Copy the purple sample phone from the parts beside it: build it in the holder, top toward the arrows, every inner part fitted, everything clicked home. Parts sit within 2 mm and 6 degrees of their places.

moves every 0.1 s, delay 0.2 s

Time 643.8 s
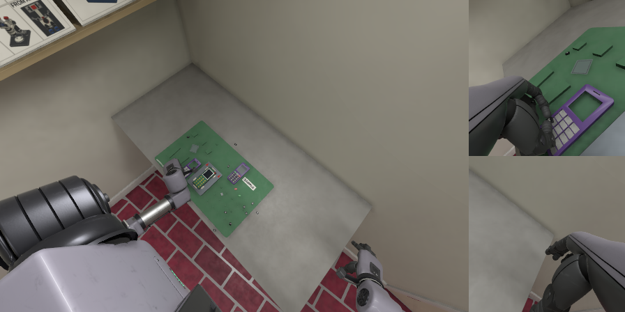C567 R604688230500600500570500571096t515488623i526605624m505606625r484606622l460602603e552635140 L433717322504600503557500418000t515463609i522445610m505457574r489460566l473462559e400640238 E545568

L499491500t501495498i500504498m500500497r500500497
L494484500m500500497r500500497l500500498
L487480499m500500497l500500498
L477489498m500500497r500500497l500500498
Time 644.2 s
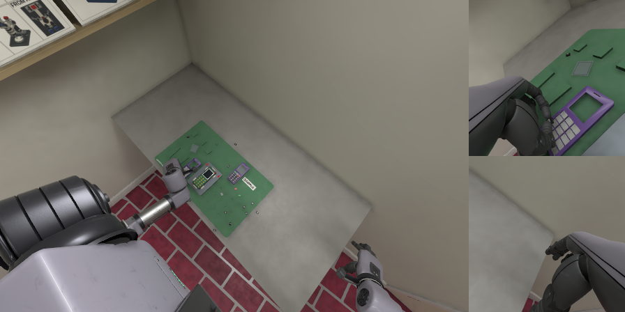C567 R604688230500600500570500571096t515488623i526605624m505606625r484606622l460602603e552635140 L433714322504600503557500418000t515463609i522446610m505457571r489460563l473462556e398639238 E545568

L471503498
L477515499m500500497r500499498l500499498
L488520499
L497519500
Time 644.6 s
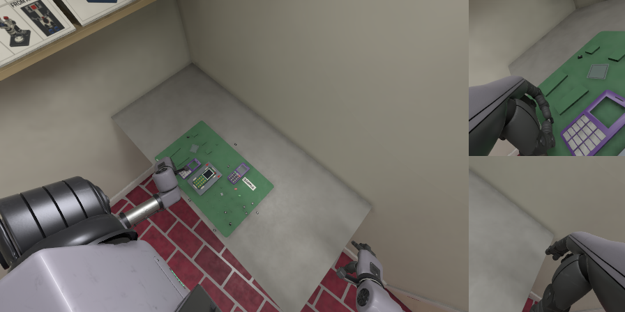C567 R603688230500600500570501571096t515488623i526605624m505606625r484606622l460602603e552635140 L423711321504600503557500418000t515463609i522446610m505457568r489460559l473462554e388633240 E545568

L500513500m500499498r500499499l500499499
hold
hold
hold
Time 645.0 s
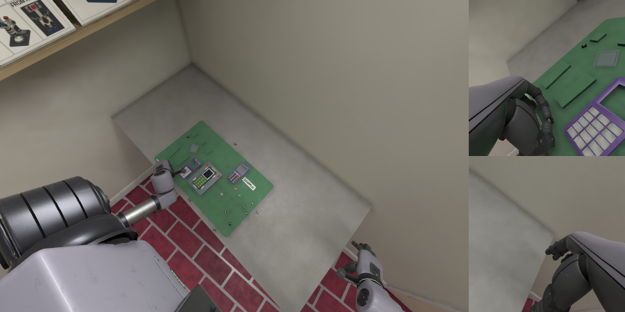C567 R604688230500600500570500571096t515488623i526605624m505606625r484606622l460602603e552635140 L422718321504600503557500418000t515463609i522446610m505456565r488459558l473461553e390634240 E545568

Lt501497499i500502499
Lt500501500i500501500
Li500499500
hold
Lt500502500i500497500m500500501r500500501l500500501
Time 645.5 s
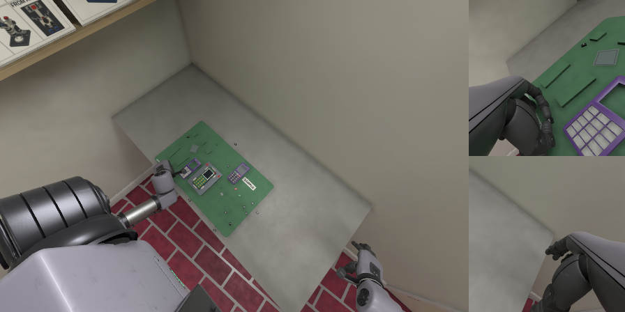C567 R604688230500600500570500571096t515488623i526605624m505606625r484606622l460602603e552635140 L422718321504600503557500418000t515464609i521446610m505456564r488458558l472461552e390634240 E545568

Lt500503500i500495500m500501505r500501504l500501504
Lm500500506r500501505l500501505
Lm500500506r500501505
Lm500500505r500501504l500501503
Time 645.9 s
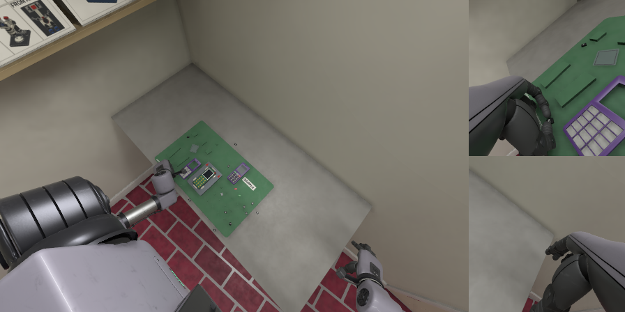C567 R604688230500600500570500571096t515488623i526605624m505606625r484606622l460602603e552635140 L422718321504600503557500418002t515466609i522442610m505456567r488459560l473461555e390634240 E545568

Lr500501503l500501502
L500498500m500500503
L500495500r500500501l500500501
L500489500m500500501
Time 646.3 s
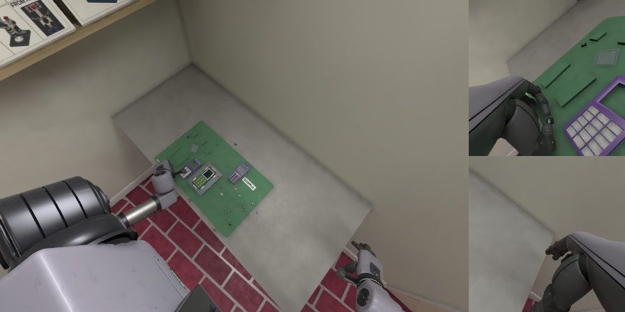C567 R604688230500600500570500571096t515488623i526605624m505606625r484606622l460602603e552635140 L422718321504600503557500418004t515467609i522440610m505456573r489460565l473463559e390634240 E545568

L500482500
L499484500
L500492500
hold
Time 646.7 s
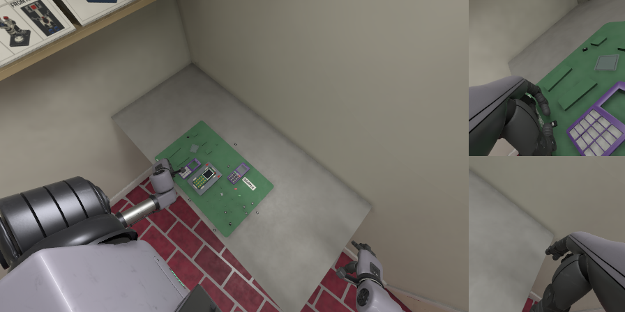C567 R604688230500600500570500571096t515488623i526605624m505606625r484606622l460602603e552635140 L422713321504600503557500418004t515467609i522440610m505456574r489460566l473462559e387632240 E545568

hold
hold
L499495500t500503500i500497500
L501490500500501500500t501507500i501493500
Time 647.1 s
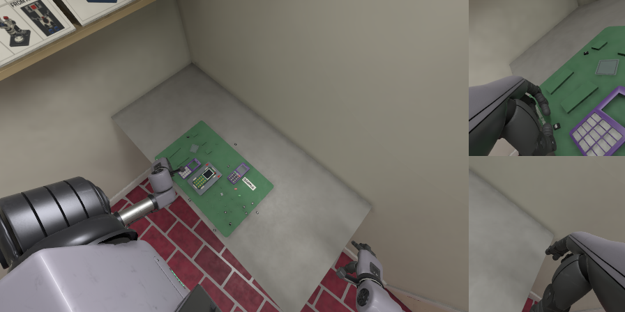C567 R604688230500600500570500571096t515488623i526605624m505606625r484606622l460602603e552635140 L422712321504600503557500418004t515467609i522440610m505456574r489460566l473462559e387632240 E545568

L505485501500506500500t500510501i501490500
L511483503500512500500t500511500i501489500
L514486504500521500500t500511500i501489500
L514491503500527500500t500510501i501491501
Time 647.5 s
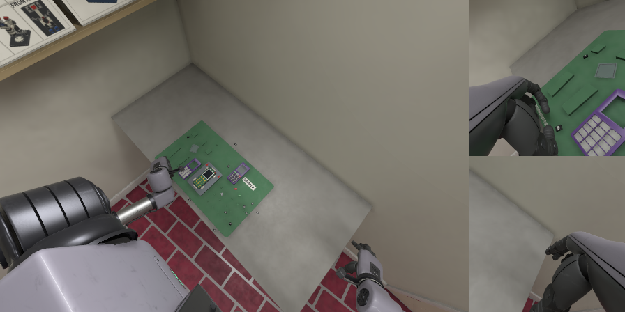C567 R604688230500600500570500571096t515488623i526605624m505606625r484606622l460602603e552635140 L423707321504600503552500415016t515475609i523432610m505456574r489460566l473462559e384630240 E545568

L513495502500531500500i500494502
L513497502500533500500
L512498503500533499500
L511499503499534499500
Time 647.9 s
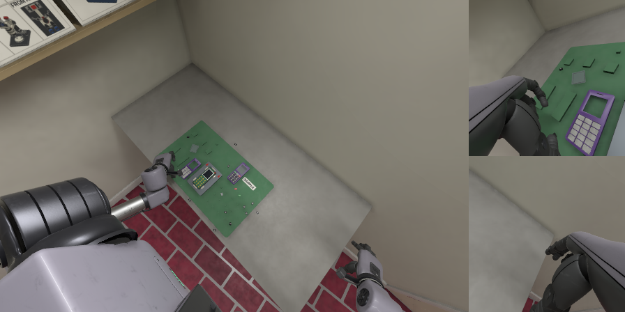C567 R604688230500600500570500571096t515488623i526605624m505606625r484606622l460602603e552635140 L429703323504600501515500401032t515486610i524422611m505456574r489460566l473462559e377624244 E545568

L509500502499533499500
L509500502500534499500
L508501502500533499500
L508501502500534500500
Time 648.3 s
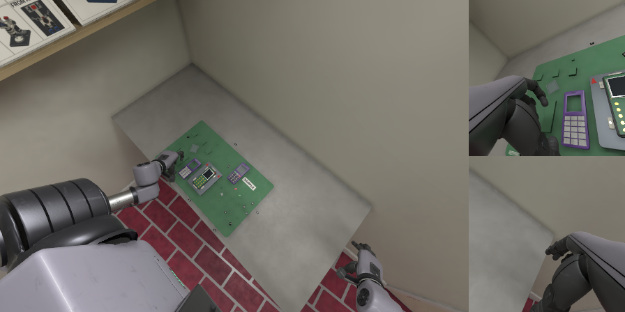C567 R604688230500600500570500571096t515488623i526605624m505606625r484606622l460602603e552635140 L434703324505600498466500406033t515486610i524421612m505456574r489460566l473462559e370616254 E545568

L508501502500534500500
L507501502500533500500
L506501502499533500500
L506502502499534500500
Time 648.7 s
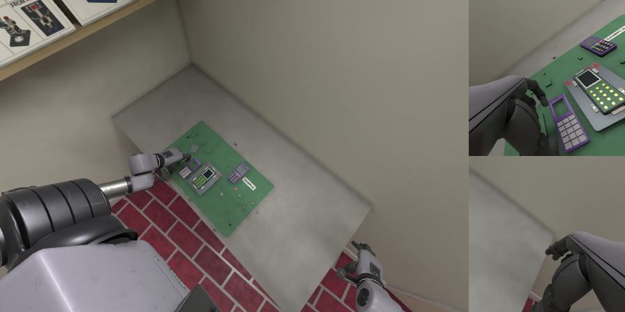C567 R604688230500600500570500571096t515488623i526605624m505606625r484606622l460602603e552635140 L437704324503600496425500434033t515486610i524421612m505456574r489460566l473462559e367611266 E545568

L507502503499533500500
L507502502499534500500
L507501501499534500500
L506502501499534500500
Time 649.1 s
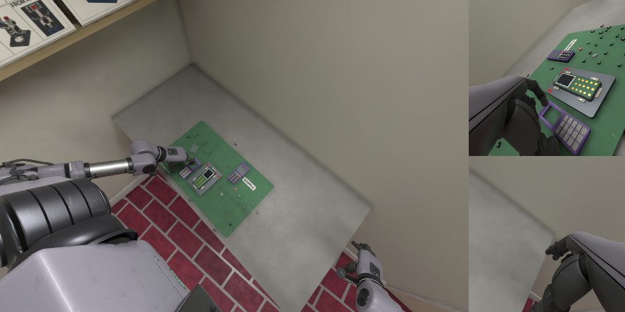C567 R604688230500600500570500571096t515488623i526605624m505606625r484606622l460602603e552635140 L440705325501600495403500477033t515486610i524421612m505456574r489460566l473462559e368606283 E545568

L506503501499534500500
L506504500499533500500
L505505500499530500500
L504506500499525501500
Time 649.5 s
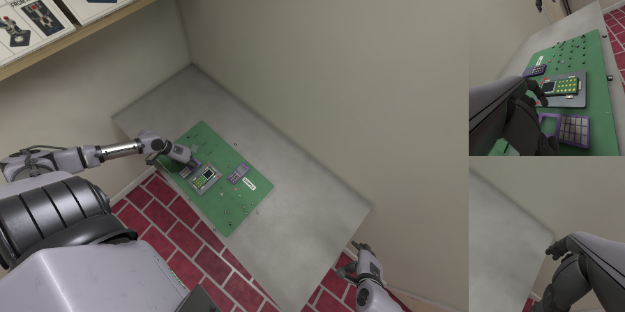C567 R604688230500600500570500571096t515488623i526605624m505606625r484606622l460602603e552635140 L442706325499600495402500520033t515486610i524421612m505456574r489460566l473462559e373611288 E545568

L504508501499521501500
L503509501500515501500
L501508500500508501500
L499506500
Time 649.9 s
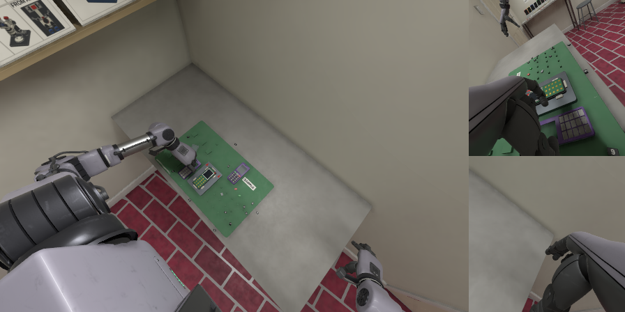C567 R604688230500600500570500571096t515488623i526605624m505606625r484606622l460602603e552635140 L444709326497600496418501558033t515486610i524421612m505456574r489460566l473462559e385624287 E545568

L499503500
hold
hold
hold
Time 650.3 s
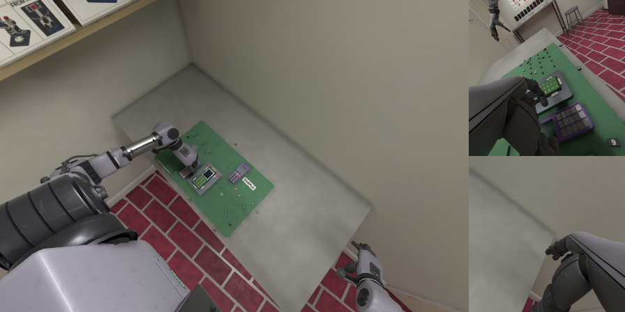C567 R604688230500600500570500571096t515488623i526605624m505606625r484606622l460602603e552635140 L444711326497600496421500561033t515486610i524421612m505456574r489460566l473462559e387626287 E545568

hold
L501509500
L501517500
L501518500
L500513500
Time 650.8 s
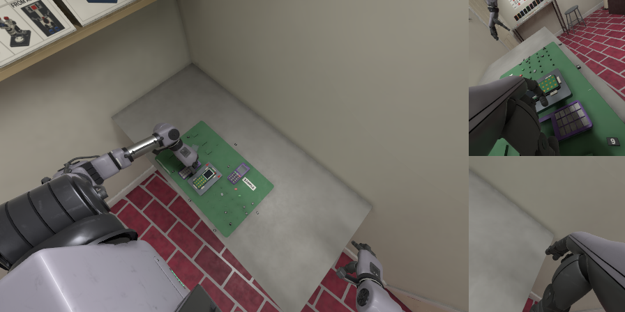C567 R604688230500600500570500571096t515488623i526605624m505606625r484606622l460602603e552635140 L444714326497600496421500561033t515486610i524421612m505456574r489460566l473462559e390629286 E545568

L499507501500501500500
hold
L500502500
hold
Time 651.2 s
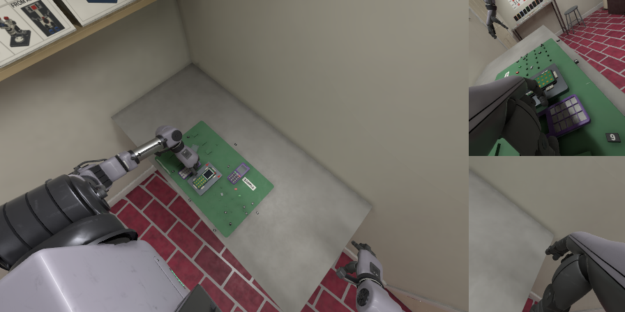C567 R604688230500600500570500571096t515488623i526605624m505606625r484606622l460602603e552635140 L444717326497600495421501562033t515486610i524421611m505456574r489460566l473462559e393631285 E545568

Lt500498498i500502498
Lt500495498i499505498
hold
Lt500496500i499505500
Li500501500
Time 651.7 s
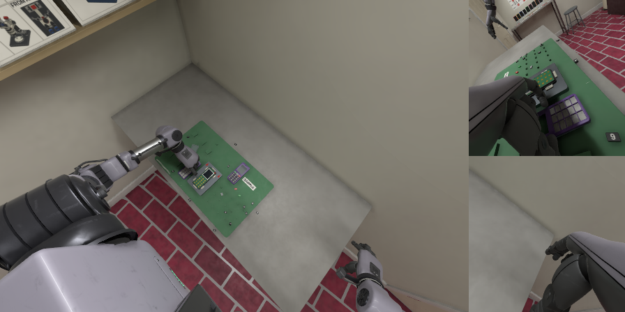C567 R604688230500600500570500571096t515488623i526605624m505606625r484606622l460602603e552635140 L444718326497600495421500562028t515483608i523425609m505456574r489460566l473462559e393632285 E545568

Lt501495499i500504499m500500499r500500499l500500499
L500499500t501494499m500500497r500500497l500500498
L500496500i500505499l500500497
L500490499t501493498i500506498m500500497r500500497
L502480499m500500497r500500497l500500498
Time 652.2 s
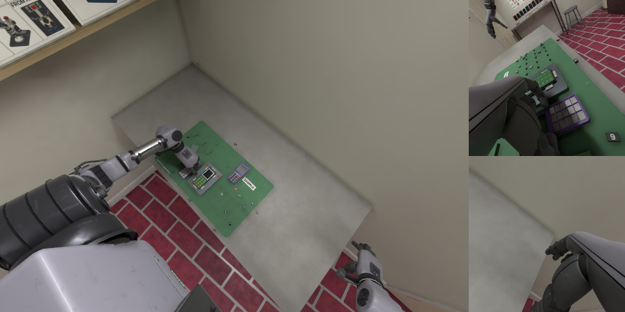C567 R604688230500600500570500571096t515488623i526605624m505606625r484606622l460602603e552635140 L444717326497600495421500562027t515482609i523425610m505456572r489460564l473462558e393631285 E545568

L507472496t501492498i500507497m500500497l500500498
L519469488i500508497m500500497r500500497l500500498
L532472479
L538486475t501491498i499509497m500500497r500499497l500499498
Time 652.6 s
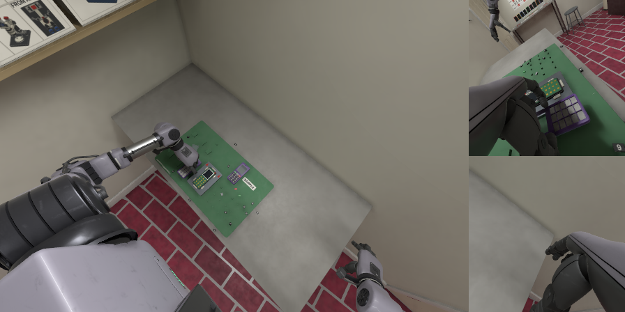C567 R603688230500600500570500571096t515488623i526605624m505606625r484606622l460602603e552635140 L448706323496600496421500562027t515482609i524424610m505456568r489460560l473462555e386626286 E545568

L536502477
L527514483
L517519490m500500497r500499499l500499498
L507517496
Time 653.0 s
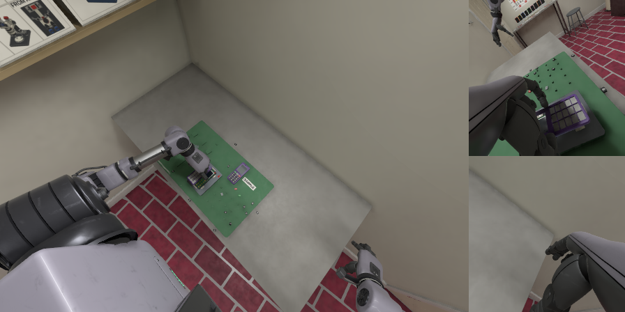C567 R604688230500600500570500571096t515488623i526605624m505606625r484606622l460602603e552635140 L462705314497600496421500562027t515482609i524424610m505456566r488459557l473461553e394636277 E545568

L502513498
L500507500m500499499r500499499l500499499
hold
hold
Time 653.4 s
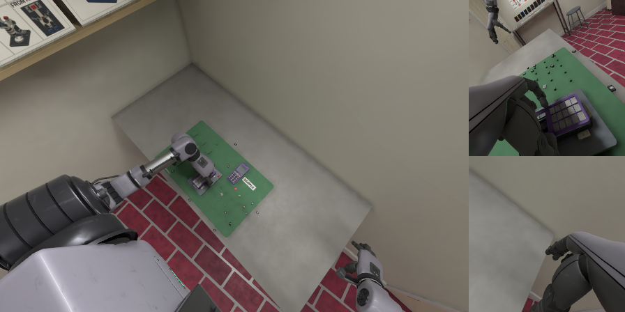C567 R604688230500600500570500571096t515488623i526605624m505606625r484606622l460602603e552635140 L464711313497600495421500562027t515482609i524424610m505456563r488458557l472461551e400639274 E545568

hold
L499503501498499501500
L499506502497498501500
L499506501
L499505500
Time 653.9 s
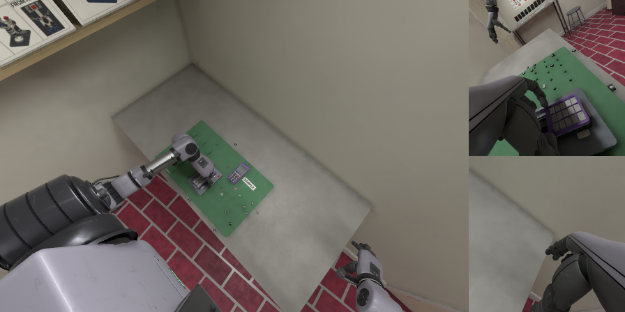C567 R604688230500600500570500571096t515488623i526605624m505606625r484606622l460602603e552635140 L464712313496600494421501561027t515482609i524424610m505455563r488457556l472460551e401640275 E545568

L500505500
L500505501
L500503500
hold
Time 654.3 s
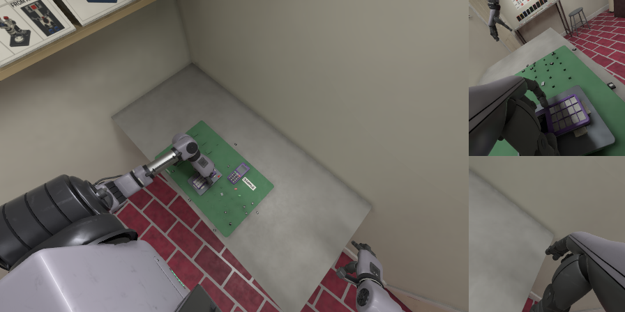C567 R604688230500600500570500571096t515488623i526605624m505606625r484606622l460602603e552635140 L464714313496600493420501560028t515482608i524424610m505455563r488457556l472460551e402640274 E545568

hold
L500501500t501496499i500505499
L500499500t500499500i500501500
Lt500501500i500499500
L500499500
L500496500t500502500i500498501
L500492500t500503501m500501504r500501504l500501503
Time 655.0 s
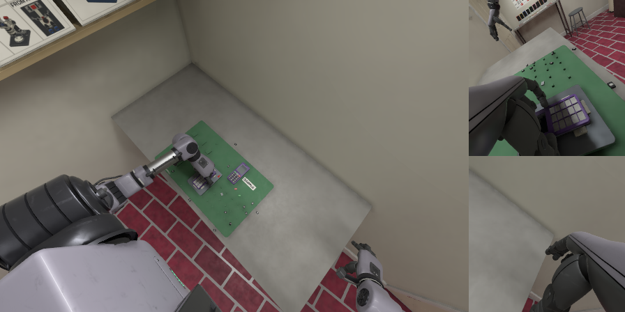C567 R604688230500600500570500571096t515488623i526605624m505606625r484606622l460602603e552635140 L464714313496600493420501560028t515483608i524424610m505455563r488457556l472460551e402640274 E545568

L500488500m500501506r500502506l500501504
L500487500m500500506r500503507l500501504
L500491500m500500506r500501505l500501505
Lm500500505r500500504l500501504
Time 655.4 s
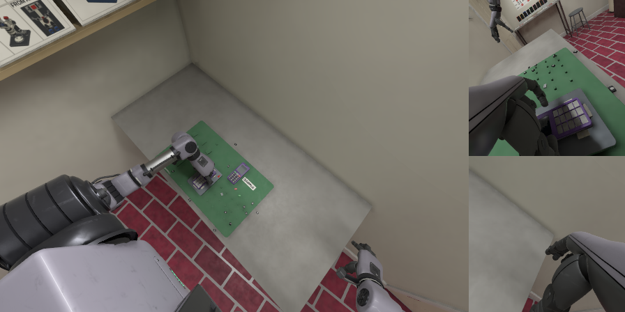C567 R604688230500600500570500571096t515488623i526605624m505606625r484606622l460602603e552635140 L464709313496600493420501560031t515485609i524422611m505456568r489460561l473461554e399639275 E545568

Lm500501504l500501504
Lt501500500m500500503r500500502
L500499500
L500495500t501497500i500503500m500499500r500501500
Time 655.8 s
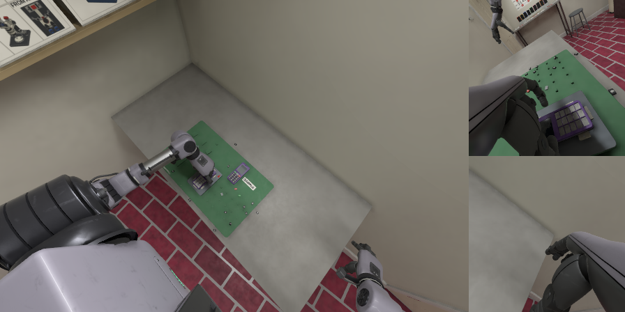C567 R604688230500600500570500571096t515488623i526605624m505606625r484606622l460602603e552635140 L464709313496600493420501560031t515485609i524422611m505457573r489460565l473462559e398638276 E545568

L499492501500498500500t500499499i500501499m500500501
L497491506500492500500t500498500i500502500m500500499
L495491512500484500500t500495499i500504498m500501497r500499498l500500498
L491493517500476500500t500501500i500499500m500501500r500499501l500501500
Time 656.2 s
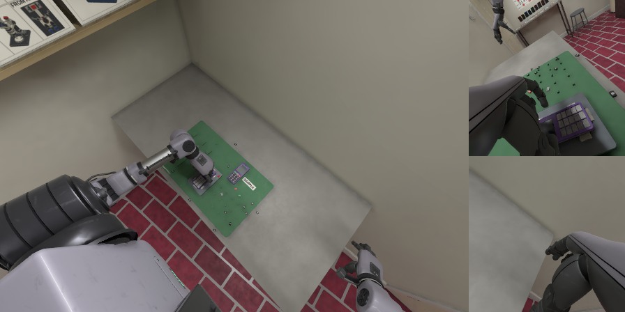C567 R604688230500600500570500571096t515488623i526605624m505606625r484606622l460602603e552635140 L464706314496600493417501556029t516484609i524424610m505456574r489460565l473462559e395636277 E545568

L490495521500470500500m500500501l500500501
L488497524501466500500l500500501
L488498525501465500500t500501500i500499500
L488499525501463499500
